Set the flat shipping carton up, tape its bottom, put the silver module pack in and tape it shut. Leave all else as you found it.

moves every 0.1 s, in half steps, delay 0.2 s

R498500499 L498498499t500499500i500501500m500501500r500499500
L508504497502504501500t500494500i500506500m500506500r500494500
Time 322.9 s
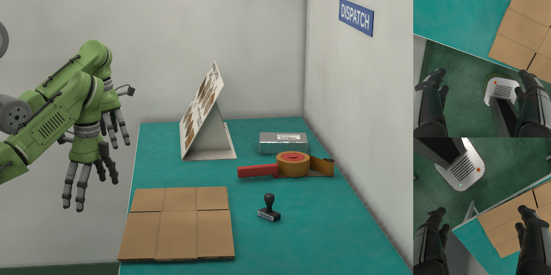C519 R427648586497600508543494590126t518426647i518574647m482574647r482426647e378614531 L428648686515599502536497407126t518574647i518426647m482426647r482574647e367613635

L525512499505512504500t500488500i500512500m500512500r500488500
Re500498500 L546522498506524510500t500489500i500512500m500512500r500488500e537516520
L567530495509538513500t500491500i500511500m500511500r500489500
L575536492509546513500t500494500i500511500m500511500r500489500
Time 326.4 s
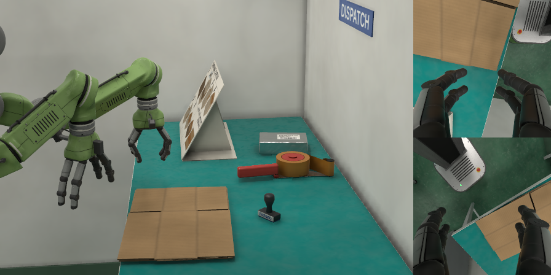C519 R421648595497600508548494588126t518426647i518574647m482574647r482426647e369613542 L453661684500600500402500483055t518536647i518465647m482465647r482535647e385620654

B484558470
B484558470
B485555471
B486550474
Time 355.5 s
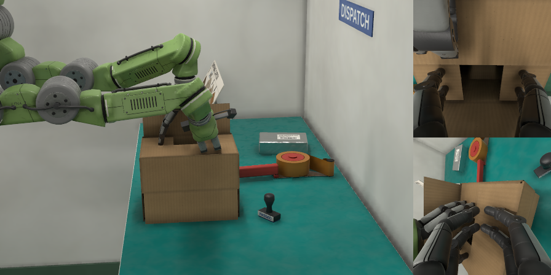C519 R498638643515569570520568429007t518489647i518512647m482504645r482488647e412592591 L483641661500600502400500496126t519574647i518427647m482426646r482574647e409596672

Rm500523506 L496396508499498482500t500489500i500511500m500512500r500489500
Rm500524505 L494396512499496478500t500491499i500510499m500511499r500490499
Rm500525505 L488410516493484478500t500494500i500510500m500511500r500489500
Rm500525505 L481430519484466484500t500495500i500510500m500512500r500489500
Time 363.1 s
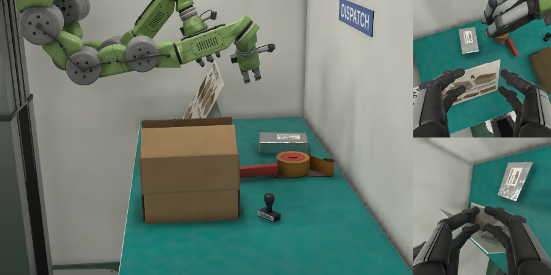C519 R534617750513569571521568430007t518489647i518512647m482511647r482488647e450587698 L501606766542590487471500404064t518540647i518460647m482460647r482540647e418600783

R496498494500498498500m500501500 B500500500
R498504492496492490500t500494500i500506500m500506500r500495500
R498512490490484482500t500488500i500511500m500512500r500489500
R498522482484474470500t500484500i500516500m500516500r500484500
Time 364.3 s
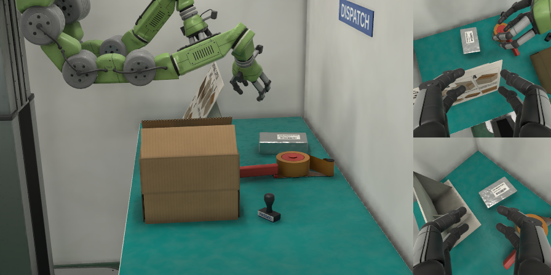C519 R535631736521580556588510454055t518465647i518535647m482535647r482465647e447600696 L501605766542590488471500404064t518540647i518460647m482460647r482540647e418600784

R500538462466442458500
R500536462464440460500
R498538462464440464500
R498538462464440466500
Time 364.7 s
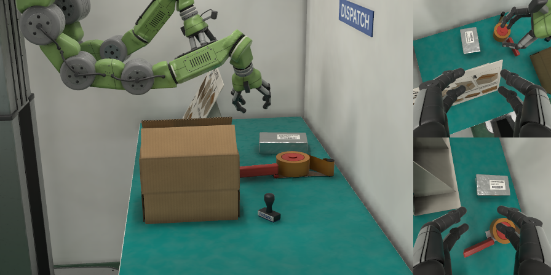C519 R536639728525586545596473498055t518465647i518535647m482535647r482465647e445606695 L501605766542590488471500404064t518540647i518460647m482460647r482540647e418600784

R500538462462438468500
R500536460460438470500
R500536462460438472500
R498538462460436476500
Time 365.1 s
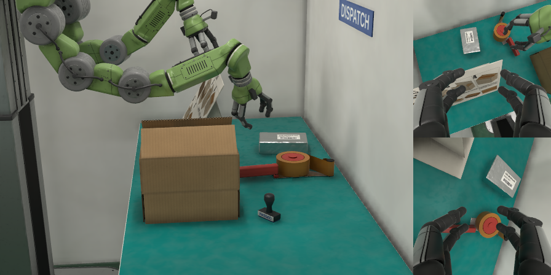C519 R536648719529590533576457549055t518465647i518535647m482535647r482465647e443612695 L501605766542590488471500404064t518540647i518460647m482460647r482540647e418600784

R498538462460436478500
R500536462460438480500
R500536464458438482500
R500534466460440484500
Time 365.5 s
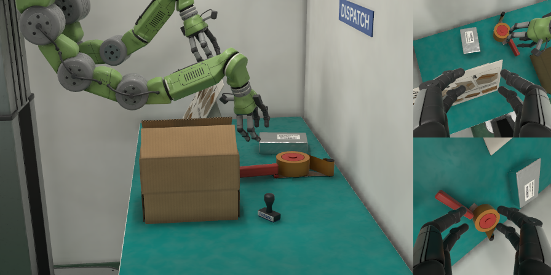C519 R536657710532592521535468588055t518465647i518535647m482535647r482465647e440617694 L501605766542590488471500404064t518540647i518460647m482460647r482540647e418600784

R498532470464446488500
R498522476472458492500
R498514484480470494500
R498508492488486496500
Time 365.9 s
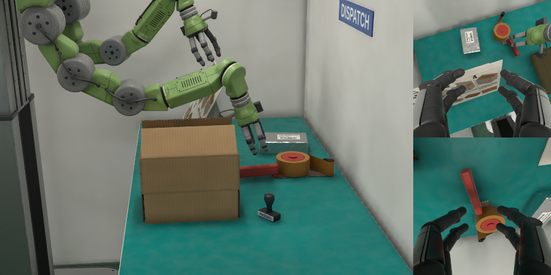C519 R537664702535593509492493599055t518464647i518535647m482535647r482465647e439620694 L501605766542590488471500404064t518540647i518460647m482460647r482540647e418600784

hold
hold
hold
hold
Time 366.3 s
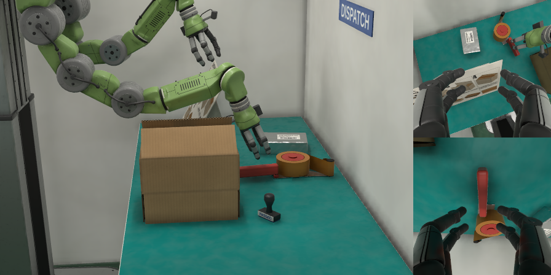C519 R537666701537593506482500598055t518464647i518535647m482535647r482465647e438621694 L501605766542590488471500404064t518540647i518460647m482460647r482540647e418600784

hold
R498496502
hold
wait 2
R504508502
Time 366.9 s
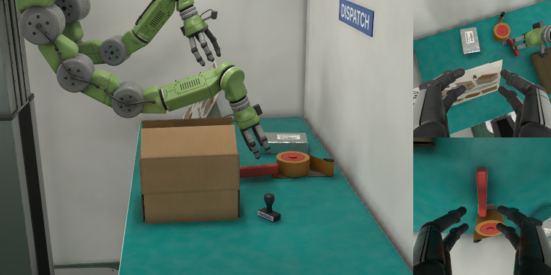C519 R537666701537593506483500598055t518464647i518535647m482535647r482465647e438621694 L501605766542590488471500404064t518540647i518460647m482460647r482540647e418600784

R510520502
R514540502500502500500
R514556502
R512560504
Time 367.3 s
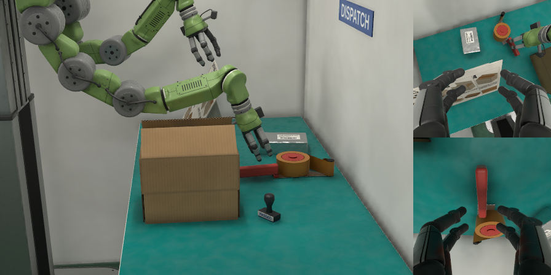C519 R539671701536593506483500599055t518464647i518535647m482535647r482465647e440620694 L501605766542590488471500404064t518540647i518460647m482460647r482540647e418600784

R510554502t500503500i500497500m500497500r500503500
R506536502t500509500i500491500m500492500r500509500
R502516500t500512500i500488500m500488500r500513500
Rt500513500i500488500m500488500r500513500
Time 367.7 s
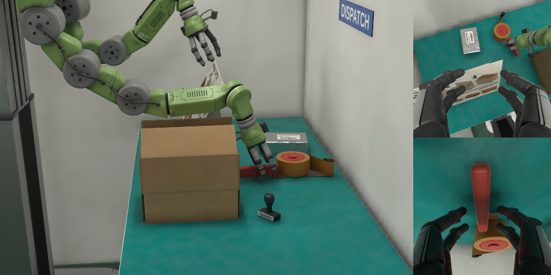C519 R542682702536593506484500599049t518468647i518533647m482532647r482468647e442619695 L501605766542590488471500404064t518540647i518460647m482460647r482540647e418600784

Rt500513500i500487500m500488500r500513500
Rt500512500i500487500m500488500r500512500
Rt500506500i500494500m500493500r500507499
Rt500505498i500492497m500493498r500508497
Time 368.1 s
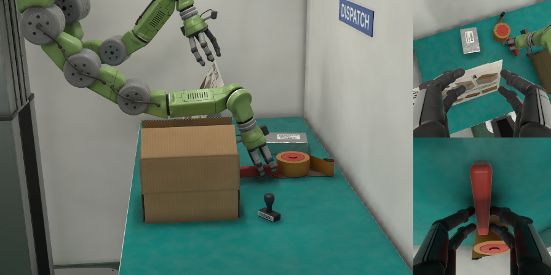C519 R542683702537593506484500599019t518484647i518519647m482519647r482483647e442619695 L501605766542590488471500404064t518540647i518460647m482460647r482540647e418600784

Rt500516492i500476488m500477489r500523488
Rt500525486i500464479m500465480r500535479
R498494500t500528484i500461476m500462477r500538476
R496480500t500528484i500460475m500461476r500539475
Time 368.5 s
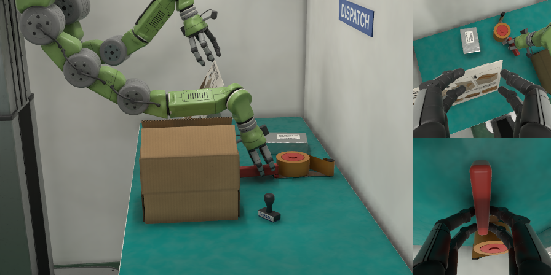C519 R542683702536593506484500599015t518485646i518517646m482517646r482485646e442619695 L501605766542590488471500404064t518540647i518460647m482460647r482540647e418600784

R496460500t500528484i500459475m500460475
R498438500
R500422502
R498428502
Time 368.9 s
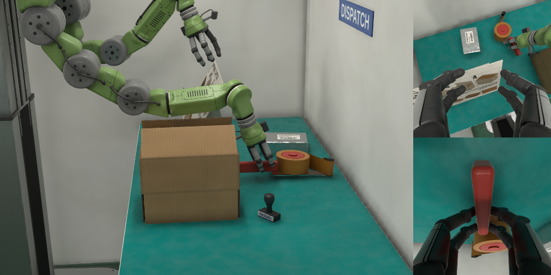C519 R542676702536593505484501599015t518486646i518517646m482517646r482486646e442618695 L501605766542590488471500404064t518540647i518460647m482460647r482540647e418600784

R500442502
R500468500
hold
R498494500
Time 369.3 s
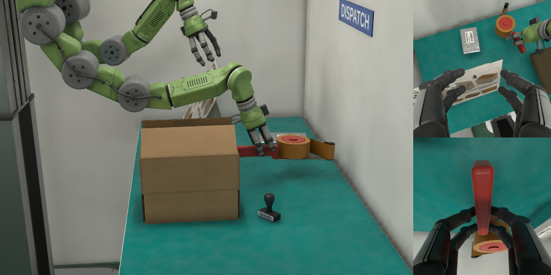C519 R542665702536593505484501599015t518486646i518517646m482517646r482486646e443616695 L501605766542590488471500404064t518540647i518460647m482460647r482540647e418600784

hold
R498492500502500496500
R496494500
R494486504506504498500
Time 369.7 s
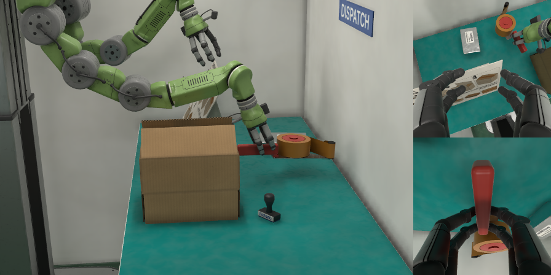C519 R542665702536593506484500599015t518486646i518517646m482517646r482486646e443616695 L501605766542590488471500404064t518540647i518460647m482460647r482540647e418600784

R490472512514510500500
R486448522526520506500e508488494
R482426536540530512500e518478492
R486404548548540516500e526466492
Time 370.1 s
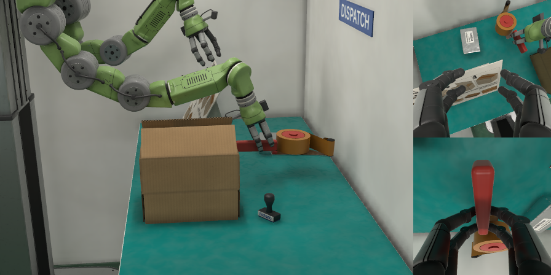C519 R541660704534593512492490599015t518486646i518517646m482517646r482486646e443615694 L501606766542590488471500404064t518540647i518460647m482460647r482540647e418600784

R488398554552544522500
R496394560554546524500
R502394564554546528500
R508394566554544530500
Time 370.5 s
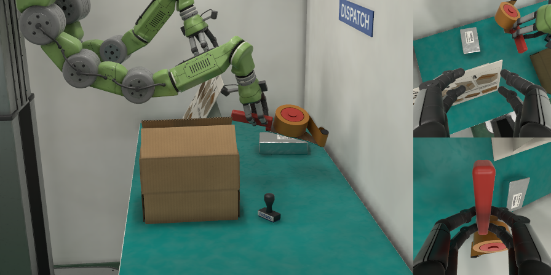C519 R539640716527589536527457586015t518486646i518517646m482517646r482486646e448607693 L501605766542590488471500404064t518540647i518460647m482460647r482540647e418600784

R512394568554544532500
R516394568554542534500
R518396568552540534500
R520398568552538536500
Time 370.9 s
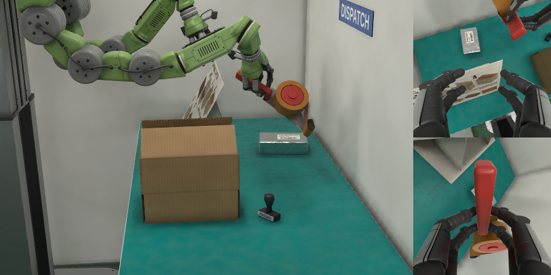C519 R542618732522577560564442551015t518486646i518517646m482517646r482486646e454593693 L501605766542590488471500404064t518540647i518460647m482460647r482540647e418600784

R522396568552536540500
R522400564552532540500
R520404560552528540500
R514418550544522536500
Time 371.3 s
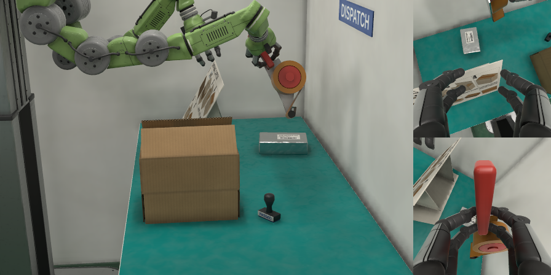C519 R547596746520556580588454510015t518486646i518517647m482517646r482486646e459579694 L501605766542590488471500404064t518540647i518460647m482460647r482540647e418600784

R508436536532516526500
R502462520520508514500t500527485i500459474m500460474r500539476
R498482508
hold
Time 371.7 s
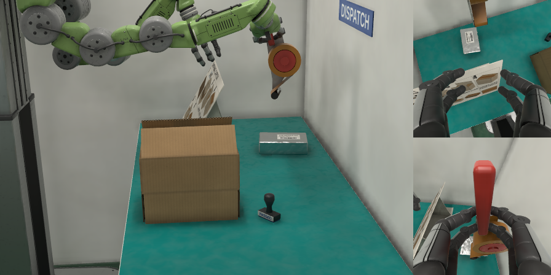C519 R550583755520540590596474490015t518486646i518517647m482517646r482486646e461572695 L501605766542590488471500404064t518540647i518460647m482460647r482540647e418600784

R496496498500502498500
hold
hold
B500498500
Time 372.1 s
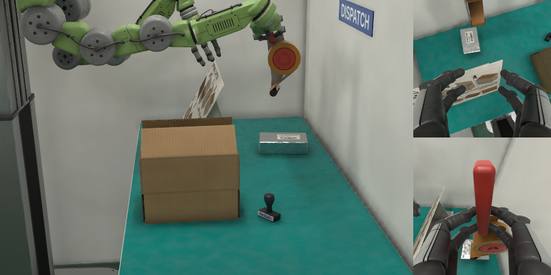C519 R550583755521539590596475489015t518486646i518517647m482517646r482486646e461572695 L501606766542590488471500404064t518540647i518460647m482460647r482540647e418600784

B498493501
B496486502
B494478503
R492494490 B492470503
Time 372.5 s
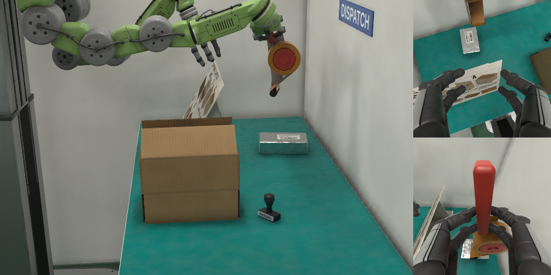C519 R550583754520540590596475489015t518486646i518517647m482517646r482486646e460572693 L501606764541590487471500404064t518540647i518460647m482460647r482540647e417600781

B490464504
B489457505
B488452506
B486447507
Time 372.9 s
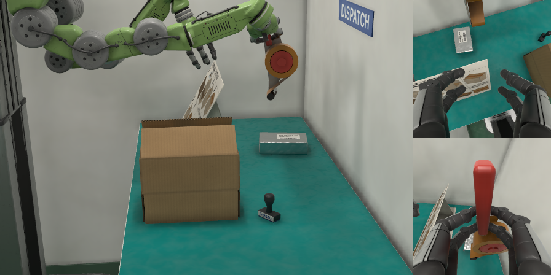C519 R545583740519539590596475491015t518486646i518517647m482517646r482486646e457572679 L496605750542590488472500404064t518540647i518460647m482460647r482540647e413600766

B485443507
B484439508
B484436508
B483434508
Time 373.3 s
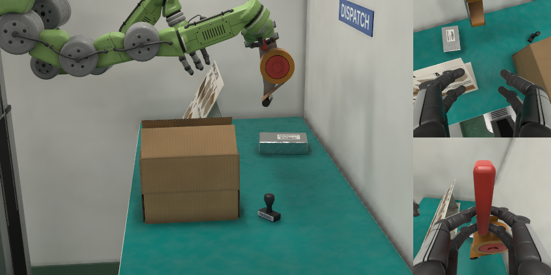C519 R539583720517539590596475493015t518486646i518517647m482517646r482486646e452572657 L490606729542590489474500403064t518540647i518460647m482460647r482540647e406600743

B483433508
B483434508
B483435508
B483436508
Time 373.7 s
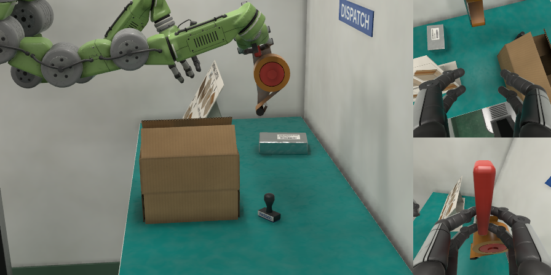C519 R532583695515539591597475495015t518486646i518517647m482517646r482486646e447572630 L483605702542590490477500403064t518540647i518460647m482460647r482540647e399600715

B484439508
B485443507
B486447507
B488452506
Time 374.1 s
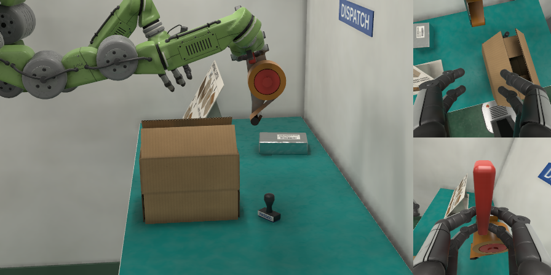C519 R526583672513539591597475497015t518486646i518517647m482517646r482486646e442572605 L477605678543590491479500402064t518540647i518460647m482460647r482540647e393600690

B489458505
B491464504
B492470504
B494477503
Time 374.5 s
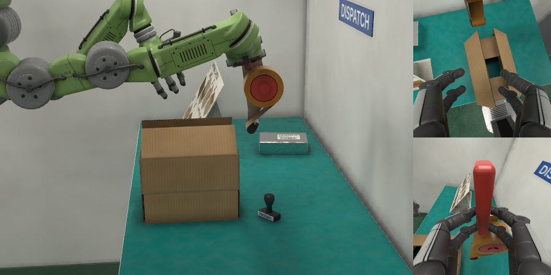C519 R523583655511539591597475499015t518486646i518517647m482517646r482486646e440572588 L473605661543590492481501402064t518540647i518460647m482460647r482540647e389600671

B496485502
hold
hold
hold
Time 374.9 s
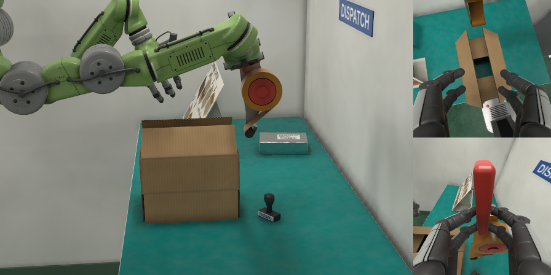C519 R521583649511539591597475499015t518486646i518517647m482517646r482486646e439572581 L472605654543590492481501402064t518540647i518460647m482460647r482540647e387600664

Rt500526486i500458473m500459473r500538477
hold
hold
hold
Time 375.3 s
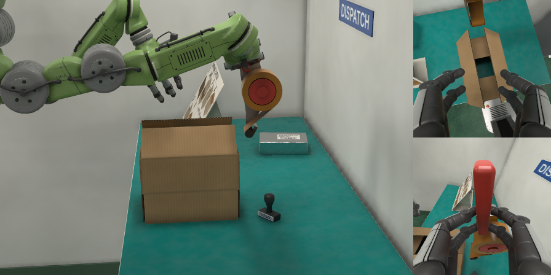C519 R522583651511539591597475500015t518486646i518517646m482517646r482485646e439572581 L472606656543590492481500402064t518540647i518460647m482460647r482540647e387600665

hold
hold
hold
L492506497500502500500t500504500i500496500m500496500r500504500
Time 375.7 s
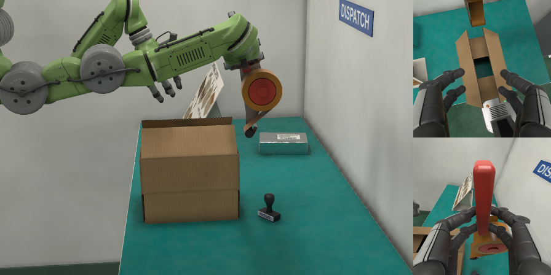C519 R522583650511539591597475499015t518486646i518517646m482517646r482485646e439572581 L472605655543590492481500402064t518540647i518460647m482460647r482540647e387600664

L489512493500504500500t500509500i500490500m500490500r500510500
L483522488500506500500t500514500i500485500m500485500r500514500
L479530486500508500500t500516500i500483500m500483500r500517500
L478534483500510500500t500515500i500485500m500485500r500515500
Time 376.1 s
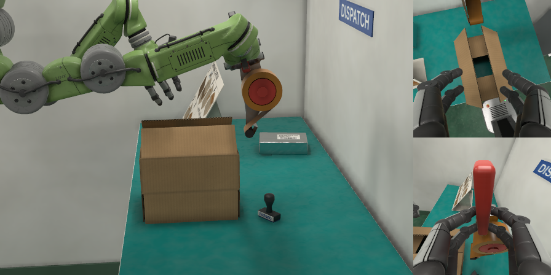C519 R522583650511539591597475499015t518486646i518517646m482517646r482485646e439572581 L470608654542590491479500402082t518549647i518451647m482451647r482549647e385603664

L478534483498510500500
L481528488498508500500
L487518493500506500500t500501500
hold
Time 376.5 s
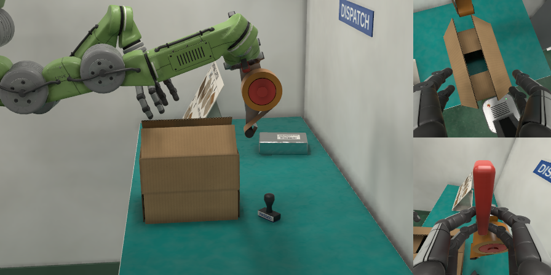C519 R522583650511539591597475500015t518486646i518517646m482517646r482485646e439572581 L466616651542590487472500404110t518564647i518437647m482437647r482563647e381609664

L496502498
hold
hold
L500506502t500502500i500498500m500498500r500502500
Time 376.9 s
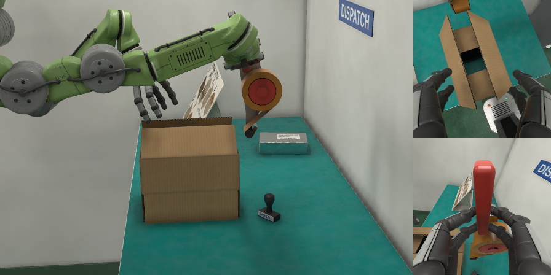C519 R522583650511539591597475499015t518486646i518517646m482517646r482485646e439572581 L466617650542590487471500404111t518564647i518437647m482437647r482563647e380609664

L502518504
L502540504
L500558502t500495500i500502500m500502500r500498500
L498562502t500489500i500508500m500508500r500492500
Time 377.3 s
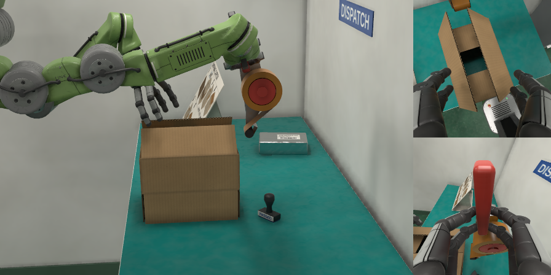C519 R522583650511539591597475499015t518486646i518517646m482517646r482485646e439572581 L467622651542590487471500404115t518566647i518435647m482435647r482565647e379612665

L496556502t500488500i500511500m500511500r500489500
L496550500t500491500i500511500m500511500r500494500
L496550500i500511500m500497500r500504500
L498544500t500497500i500511500
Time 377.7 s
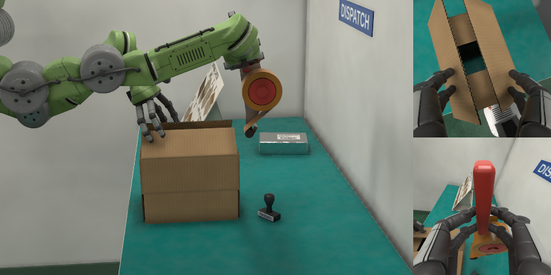C519 R521583650511539591597475499015t518486646i518517646m482517646r482485646e439572581 L467633651542590487471500404092t518553647i518445647m482443646r482557647e376619665

L498538500t500496500i500511500
L498530500t500494500i500504500
Lt500493500i500505500
Lt500494500e500520502
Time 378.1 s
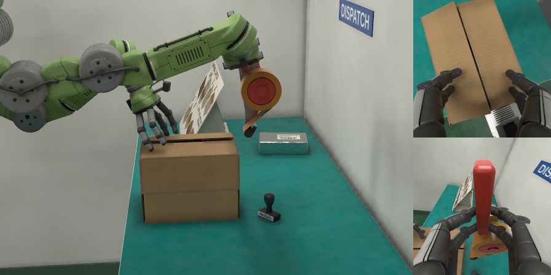C519 R521582650511539591597474499015t518486646i518517646m482517646r482485646e439572581 L467637651543590488471501404075t518548647i518457647m482438646r482561647e374621665

Lt500496500
Lt500497500
Lt500497500
Lt500501500i500513498m500515502r500487501
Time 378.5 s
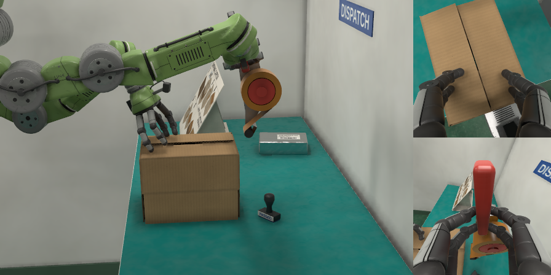C519 R521583650511539591597474499015t518486646i518517646m482517646r482485646e439572581 L467637651542590488471501404066t518541647i518460647m482438646r482561647e375622665

Lt500490498i500529493m500533500r500468500
Lt500477495i500541486m500552495r500450495
Lt500470492i500533486m500559489r500443489
Lt500510502i500474506m500503500r500493500
Lm500478503r500516502
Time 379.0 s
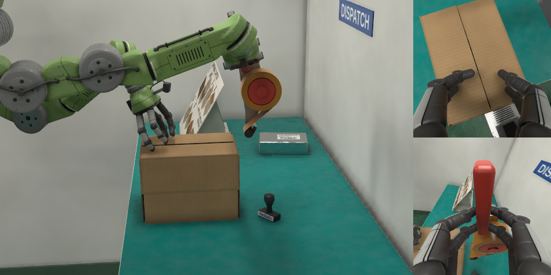C519 R521583650511539591597474499015t518486646i518517646m482517646r482485646e439572581 L466638651542590487471500404016t518525644i518493638m482470645r482536646e375622665

Lm500466506r500530506
Lm500470504r500528504
Lm500473503r500525503
R498498500 Lm500477502r500523502
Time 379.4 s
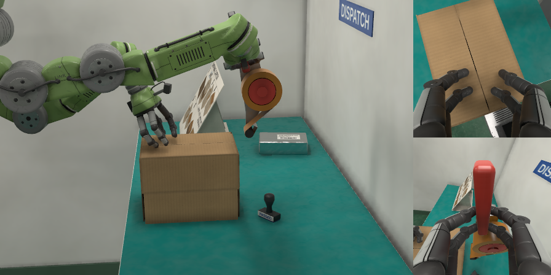C519 R521583650511539591597475499015t518486646i518517646m482517646r482485646e439572581 L467638651542590487471500404061t518539647i518463647m482469644r482530644e375622665

R505500507500498498500 Lm500481501r500519501
R506508515500496498500 L498520502r500516501
R502532514 Lm500489500
R499558508500498500500i501458472m501459472r501538478 Lm500492500r500512501
